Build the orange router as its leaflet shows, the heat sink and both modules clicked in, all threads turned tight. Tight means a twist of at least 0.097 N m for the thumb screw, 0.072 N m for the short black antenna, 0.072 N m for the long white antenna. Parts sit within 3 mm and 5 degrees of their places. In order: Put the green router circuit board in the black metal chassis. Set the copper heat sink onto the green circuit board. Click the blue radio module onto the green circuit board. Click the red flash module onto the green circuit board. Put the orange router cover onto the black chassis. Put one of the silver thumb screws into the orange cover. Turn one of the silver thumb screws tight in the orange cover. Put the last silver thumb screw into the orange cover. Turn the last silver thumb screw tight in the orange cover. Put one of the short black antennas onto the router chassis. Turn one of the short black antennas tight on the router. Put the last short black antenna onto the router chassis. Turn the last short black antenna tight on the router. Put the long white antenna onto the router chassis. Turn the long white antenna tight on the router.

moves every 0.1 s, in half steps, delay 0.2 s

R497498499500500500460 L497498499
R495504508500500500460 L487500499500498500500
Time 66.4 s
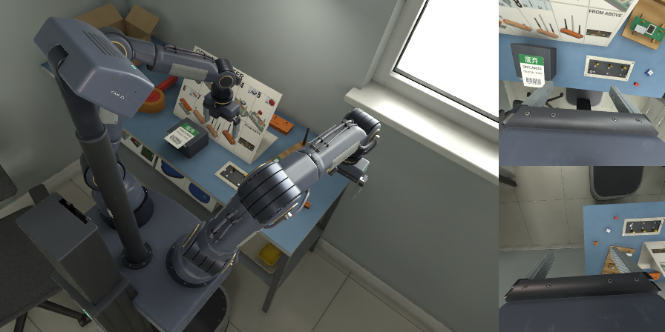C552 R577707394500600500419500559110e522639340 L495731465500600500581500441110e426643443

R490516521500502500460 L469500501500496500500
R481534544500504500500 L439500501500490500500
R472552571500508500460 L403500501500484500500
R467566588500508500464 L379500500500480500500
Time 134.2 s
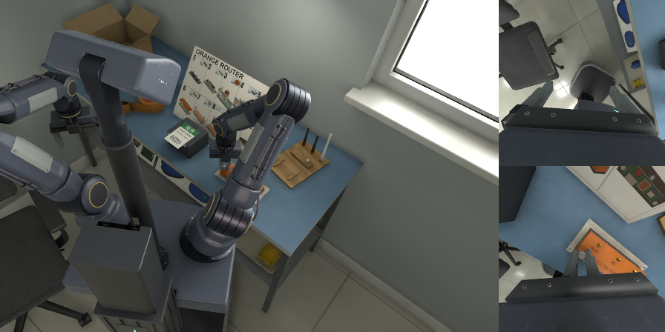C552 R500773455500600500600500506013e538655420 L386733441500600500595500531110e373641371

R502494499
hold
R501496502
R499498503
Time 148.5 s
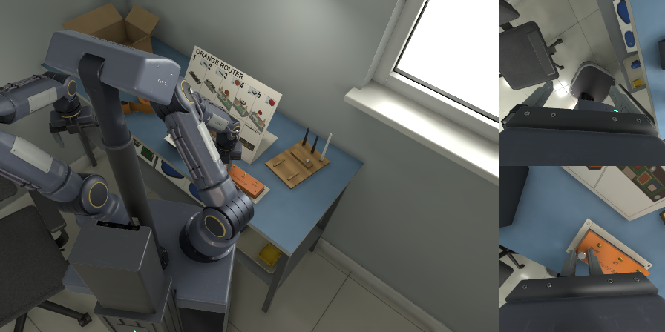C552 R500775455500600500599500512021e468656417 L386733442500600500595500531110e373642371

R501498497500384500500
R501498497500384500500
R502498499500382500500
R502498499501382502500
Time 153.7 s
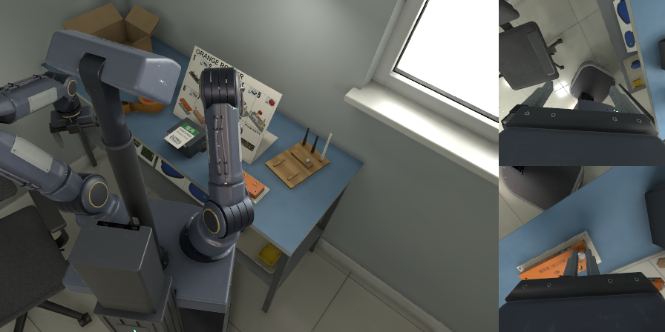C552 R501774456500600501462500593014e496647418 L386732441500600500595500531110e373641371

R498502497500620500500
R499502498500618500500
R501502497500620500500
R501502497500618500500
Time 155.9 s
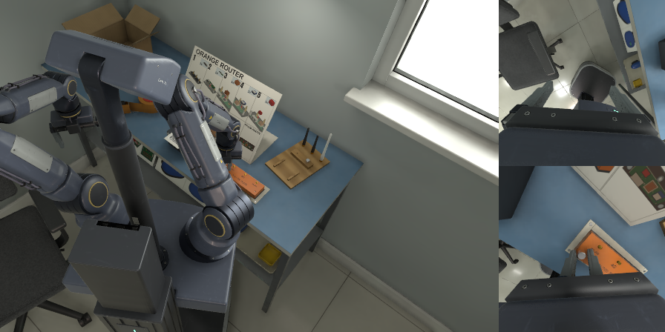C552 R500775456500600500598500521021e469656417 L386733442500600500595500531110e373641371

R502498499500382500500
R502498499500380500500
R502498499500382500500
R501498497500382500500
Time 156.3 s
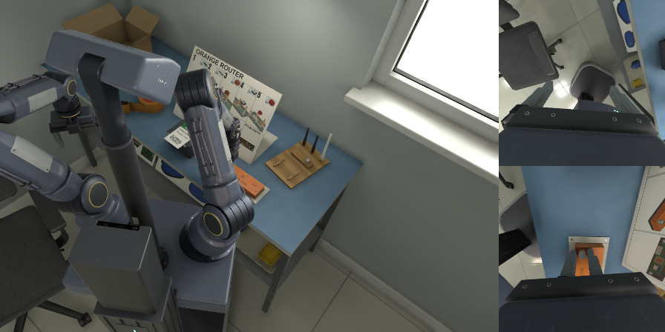C552 R500775455500600500544500590021e481650418 L386733442500600500595500531110e373641371

R501498497500380500500
R501500497498384501500
R501500497498382501500
R502498499500384500500
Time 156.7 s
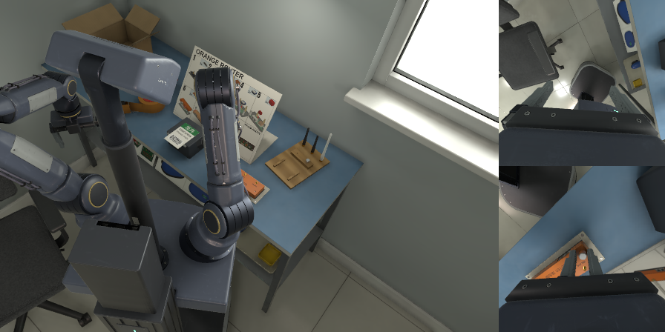C552 R500775455500600500458500591021e493647418 L386733442500600500595500531110e373641371

R501498497500382500500
R501498497500380500500
R500498500500384500500
R499498498500384500500
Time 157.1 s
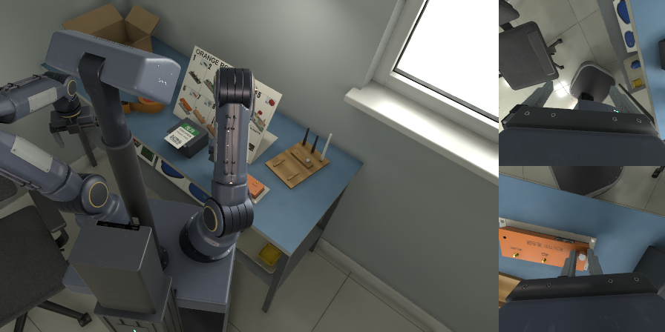C552 R500775455500600500403500525021e504647419 L386733442500600500595500531110e373641371

R501498497500384500500
R502500496500384500500
R501500497500380500500e538508504
R499498498500382500500
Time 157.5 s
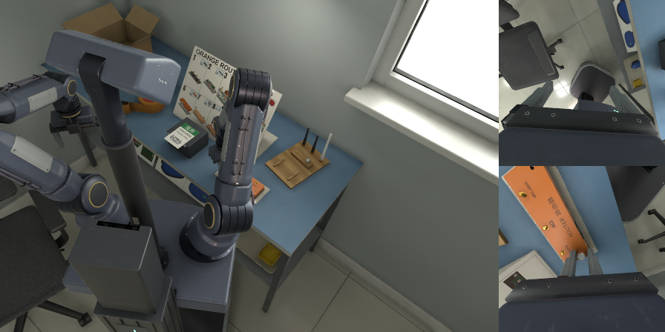C552 R500774455500600500419500441021e514647419 L386732442500600500595500531110e373641371

R502498499500382500500
R502498499500382500500
R501498497500384500500
R499498498500384500500
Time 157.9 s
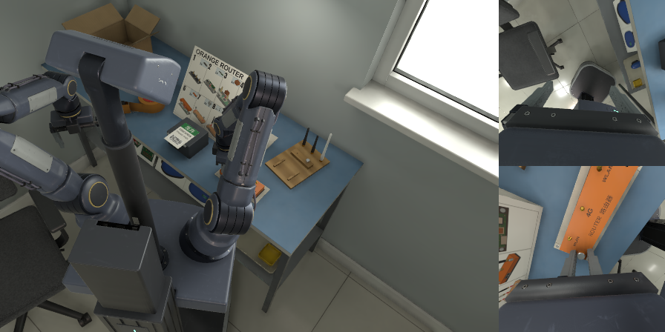C552 R500774456500600500496500400021e523649420 L386732442500600500595500531110e373641371

R501500497500382500500
R501500497500380500500
R501498497500384500500
R499498498500390500489
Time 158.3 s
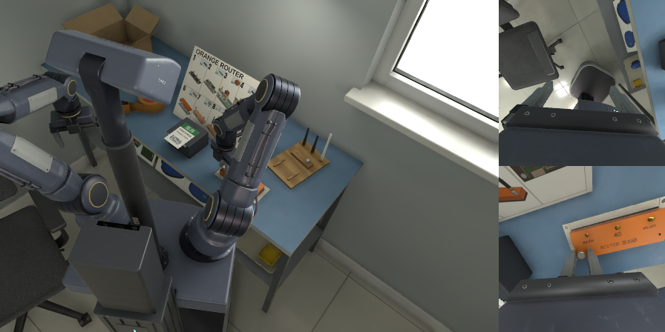C552 R500774455500600500574500433021e531652421 L386732442500600500595500531110e373641371

R500500500500430500500
R502500499500474500500
hold
hold
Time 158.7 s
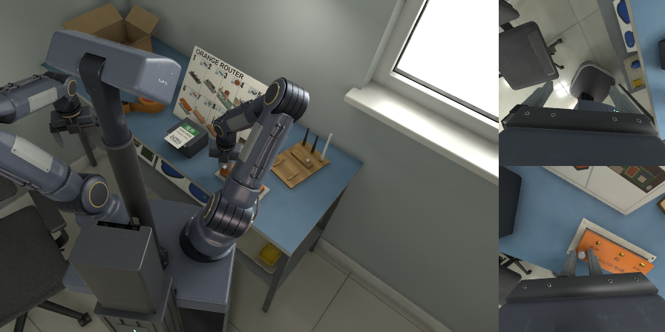C552 R500774456500600500600500490015e537656421 L386732442500600500595500531110e373641371

R499498498
R499498498500510500496
R499498498501550502505
R501500497501594502500e469484496
R501500497500614500500
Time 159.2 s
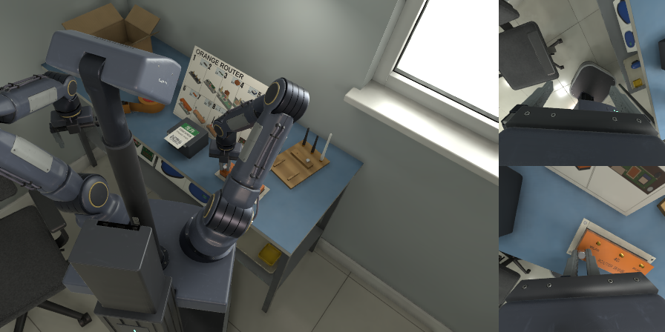C552 R500774455500600500599500488014e537655421 L386732442500600500595500531110e373641371

R501502497499618498500
R502502499500618500500
R501504497500618500500
R502504496500620500500
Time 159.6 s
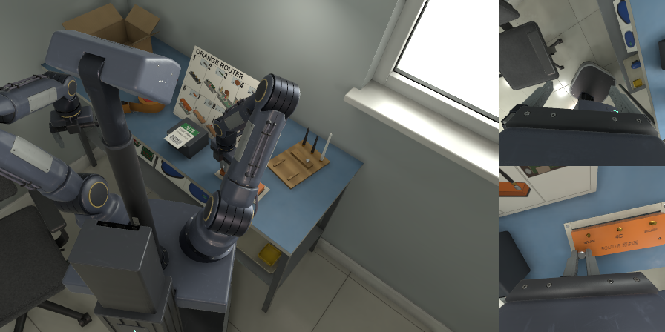C552 R500774456500600500562500422014e530652421 L386732441500600500595500531110e373641371

R502504496500618500500
R502502496498620501500
R502502496498620501500
R502502496497618499500
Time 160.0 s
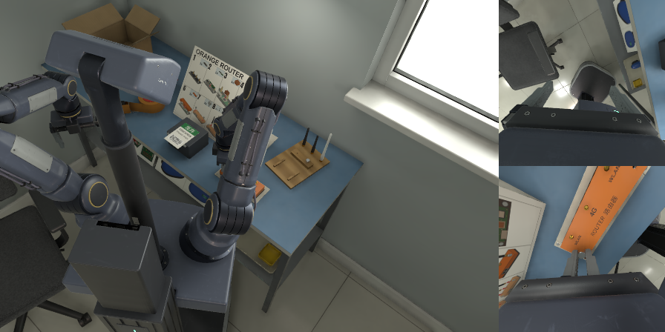C552 R500774456500600501480501402014e522649420 L386733442500600500595500531110e373641371

R501502494499616498500
R501502494500620500500
R501502494500622500500
R500502496498620501500
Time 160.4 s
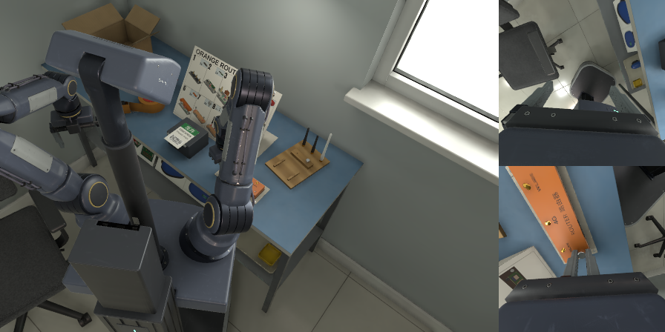C552 R500774456500600500412500453014e514647420 L386733442500600500595500531110e373641371

R500502496498620501500e445500500
R500502496498616501500
R500502496500618500500
R498502497500618500500
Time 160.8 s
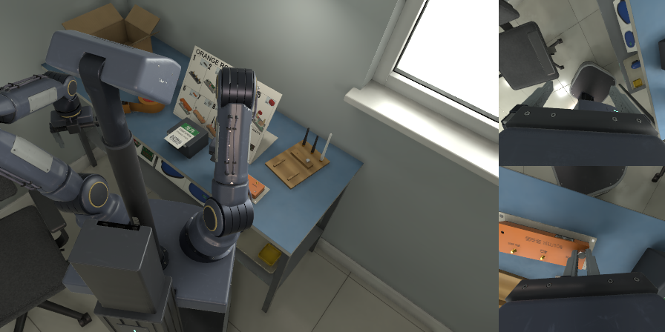C552 R501774456500600500409500541014e503647419 L386732442500600500595500531110e373641371

R498502497500620500500
R498502497498618501500
R498502497498618501500
R498502497500620500500
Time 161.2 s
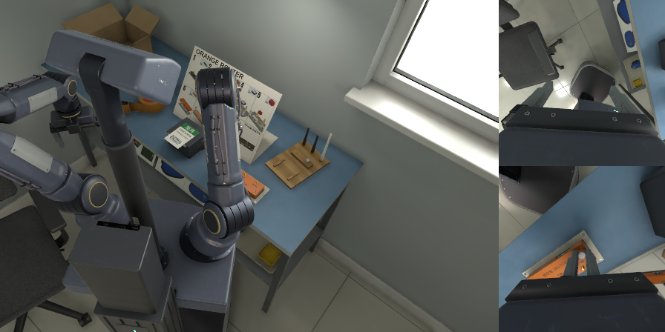C552 R501775456500600500474500596014e492647418 L386732442500600500595500531110e373641371

R499502498500620500500
R499502498500618500500
R501502497500618500500
R501502497500618500500
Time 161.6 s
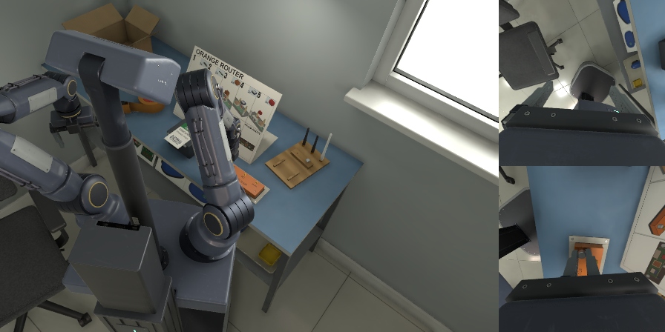C552 R500775455500600500558500581014e480650418 L386732442500600500595500531110e373641371

R501502497500620500500
R501502497500620500500
R501500497500612500510
R501500497500572500506
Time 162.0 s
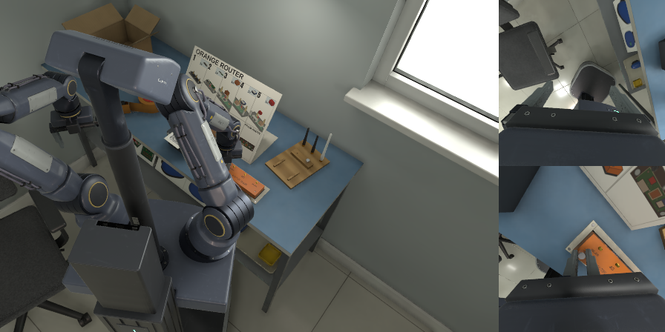C552 R500775455500600500600500508014e468656417 L386733442500600500595500531110e373641371

hold
R502500499500504500500
hold
hold
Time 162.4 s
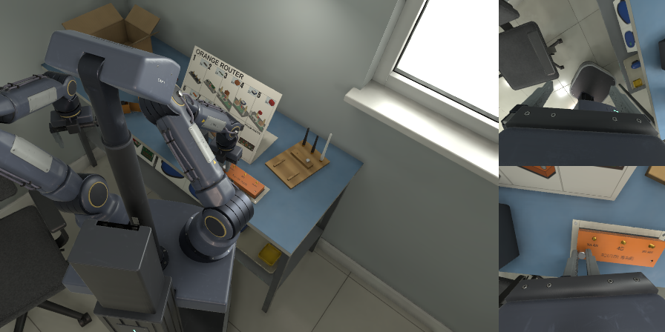C552 R500775456500600500590500456016e461660417 L386733442500600500595500531110e373641371

R502500496
hold
hold
hold
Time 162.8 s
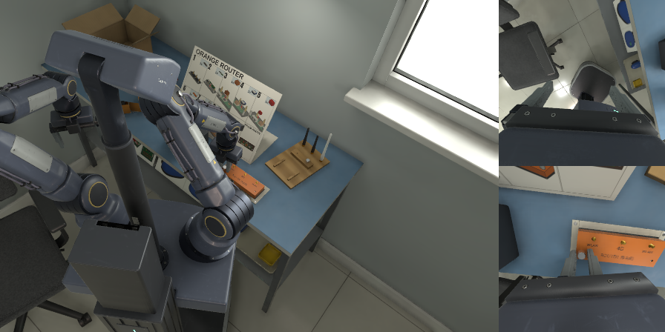C552 R500775455500600500589500455020e461661417 L386733442500600500595500531110e373641371

R501484497
R504466500500496500500
R523454502500476500500
R543452508500454500510
R565466513500434500500
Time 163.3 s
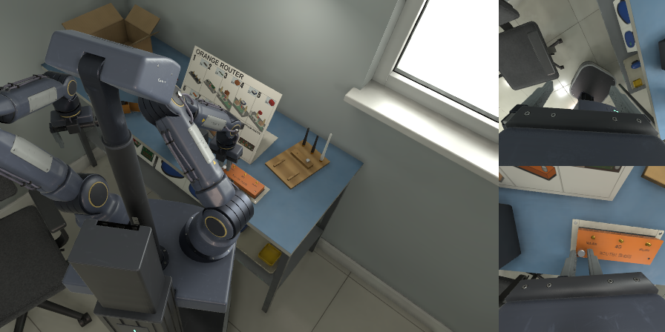C552 R501772455500600500590500456020e461659415 L386733442500600500595500531110e373641371

R576484515500420500500
R584494515500412500500
R581494514500414500500
R581494514500414500500
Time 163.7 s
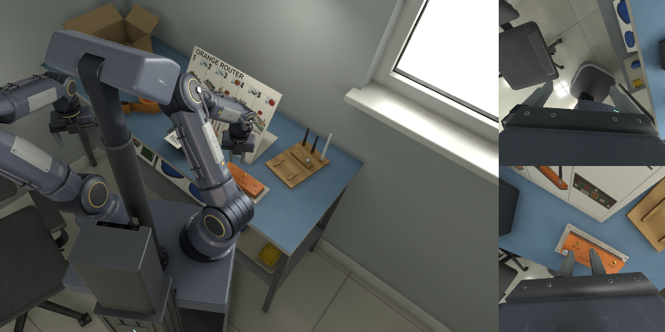C552 R513764458500600500600500501030e475652416 L386733442500600500595500531110e373641371

R582496513500412500500
R581496514502412499500
R582496516502412499500
R579496516500414500500
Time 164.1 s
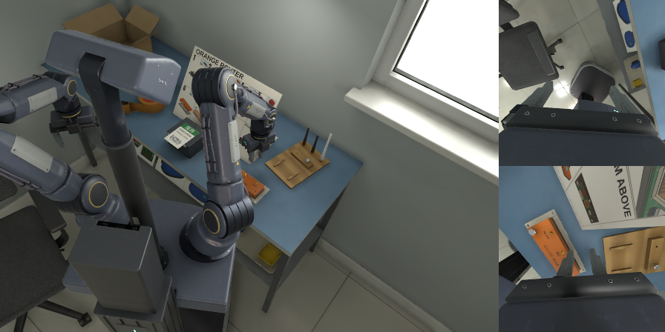C552 R530764461500600500579501561030e495649421 L386732442500600500595500531110e373641371

R581496514500412500500
R580496513500414500500
R581496514500414500500
R582496516502412499500
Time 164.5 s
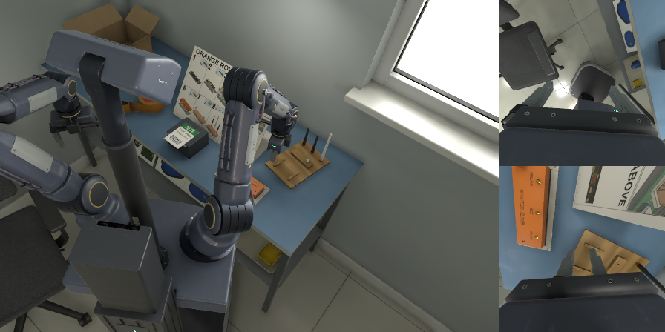C552 R548763465500600500525500597030e513649422 L386732442500600500595500531110e373641371

R581496514502412499500
R578496514500416500500e555524505
R571496514500422500500e548526507
R563498512500432500500
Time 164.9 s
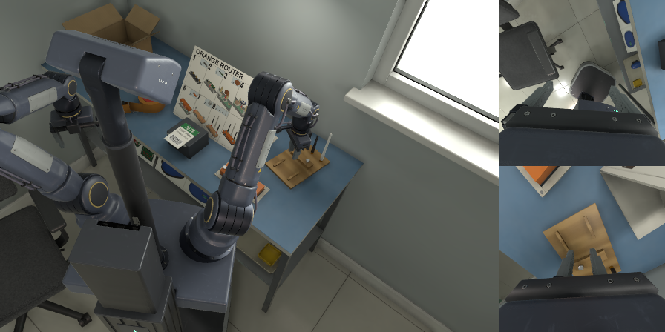C552 R566762468500600500461500592030e528653422 L386732442500600500595500531110e373641371

R549502509500446500500
R528510503500468500500
R512516500502486499500
R502512499
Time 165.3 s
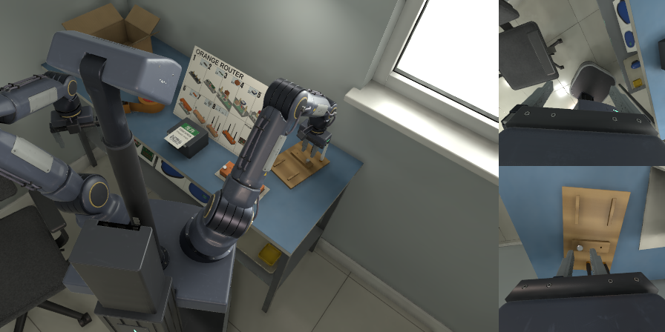C552 R579762471500600500421500562030e538658423 L386732442500600500595500531110e373642371

hold
hold
R500498500500500500500
hold
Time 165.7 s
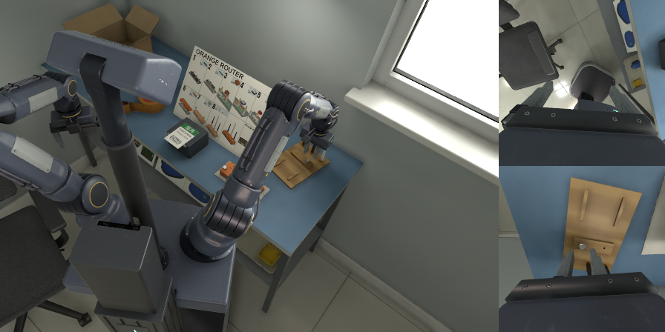C552 R581765471500600500418500557030e539659424 L386732441500600500595500531110e373642371

R499498498
hold
hold
R499498498
R497498499
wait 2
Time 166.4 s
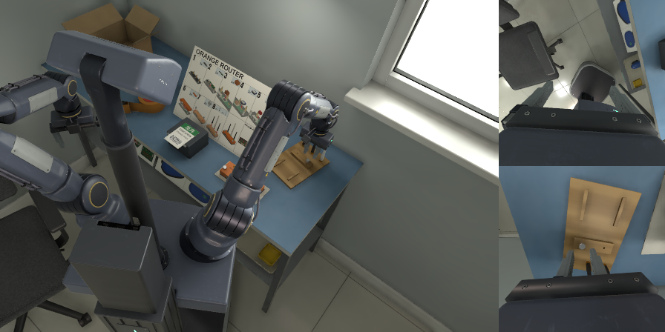C552 R581765471500600500418500557030e539659424 L386732442500600500595500531110e373642371

hold
R499510498
R499524498
R499538498
R499542498
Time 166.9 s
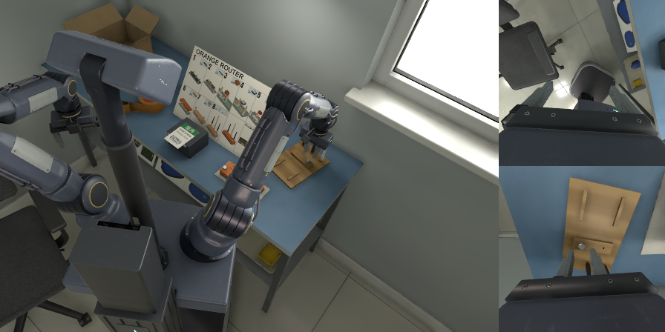C552 R580766471500600500418500557030e539659424 L386732441500600500595500531110e373642371

R499536498
R499524498
R499512498
hold
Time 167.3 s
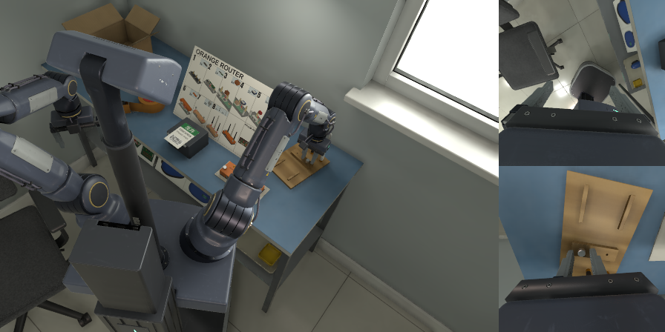C552 R580774471500600500418500557030e541663428 L386732442500600500595500531110e373642371

hold
hold
hold
R500498496500500500470
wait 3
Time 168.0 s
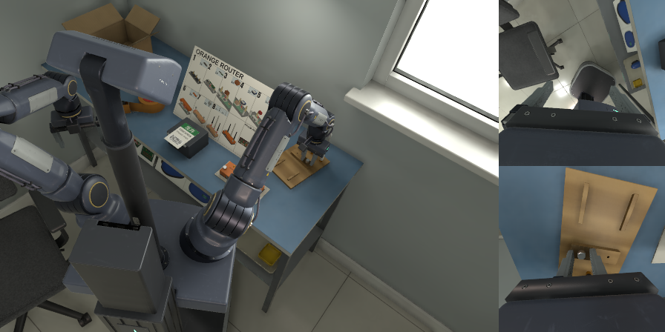C552 R580776471500600500418500557030e541664428 L386732442500600500595500531110e373642371

hold
hold
hold
hold
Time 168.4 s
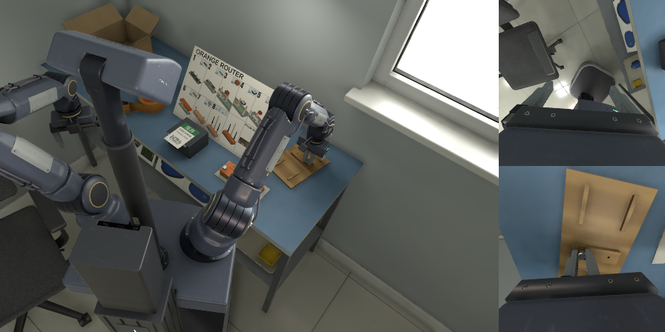C552 R580776471500600500418500557013e541664428 L386732442500600500595500531110e373642371

R499486498
R499472498
R495460496500492500500
R489456490500480500500
R475460480500454500500
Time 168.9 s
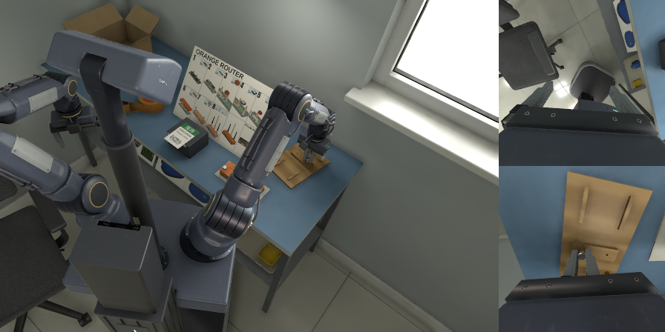C552 R580772471500600500417500556013e541663427 L386732442500600500595500531110e373642371

R461470468500428500500
R453482464500414500500
R452488462500408500500
R451492460498406501500
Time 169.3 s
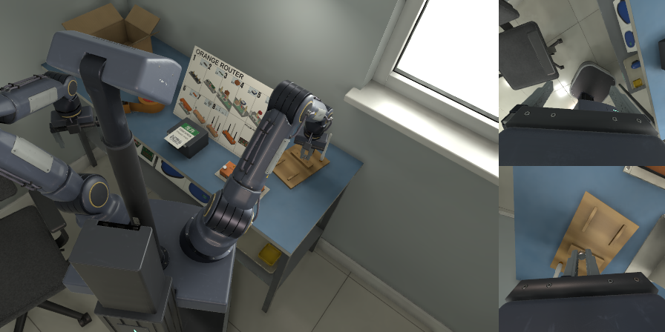C552 R574765466500600500402500520013e540656419 L386732441500600500595500531110e373642371

R452494462500408500500
R449494462500406500500
R452492462500408500500
R452492462500408500500
